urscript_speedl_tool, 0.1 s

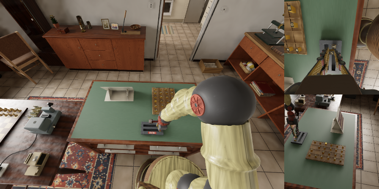R 141 857 304, 0 99 12, 2 12 -99, 19. Base. Camera 941, 0 80 59, 100 0 0

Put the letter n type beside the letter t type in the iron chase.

speedl(in_tool([-0.008, 0.017, 0.028, 0.05, 0.01, 0.07]), a=5)
rq_move(228)
set_base([0.000, 0.000, 0.00])
